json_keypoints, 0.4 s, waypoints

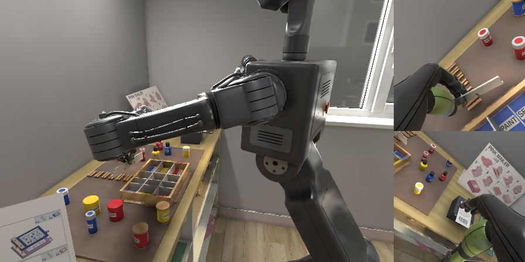R 402 -302 1050, -1 0 -100, 92 40 -1, 96, tips 15 -12 123, 21 106 124, 4 106 125, -13 107 122, -28 104 102. L 545 190 890, 0 0 -100, -97 -25 0, 0, tips 15 -41 124, 24 -53 125, 7 -54 125, -10 -41 58, -21 -40 53. Base. Camera -159 684 1301, 56 -76 -33, -80 -60 0
{"right": {"points": [403.1, -301.6, 1170.2, 348.8, -325.4, 1050.9, 455.0, -278.8, 1049.6], "thumb": [14.9, -12.0, 123.1], "index": [21.1, 105.7, 124.2], "middle": [4.0, 106.3, 125.3], "ring": [-12.5, 106.7, 121.6], "little": [-28.1, 104.4, 102.2]}, "left": {"points": [545.1, 189.6, 1009.9, 535.6, 187.3, 889.9, 555.0, 192.3, 889.9], "thumb": [14.5, -41.2, 124.2], "index": [24.5, -52.8, 125.4], "middle": [7.0, -54.5, 125.3], "ring": [-9.5, -41.0, 57.9], "little": [-21.1, -40.0, 52.6]}, "base": [0.0, 0.0, 0.000]}

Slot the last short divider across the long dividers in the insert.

{"right": {"points": [403.1, -301.4, 1170.0, 348.8, -325.4, 1050.7, 455.0, -278.7, 1049.4]}, "left": {"points": [504.8, 150.6, 1019.7, 497.9, 152.1, 899.4, 517.0, 146.0, 900.0], "thumb": [17.5, -61.2, 116.0], "index": [21.5, -42.7, 121.3], "middle": [5.9, -45.2, 121.0], "ring": [-10.1, -41.8, 56.4], "little": [-21.0, -40.5, 52.0]}}
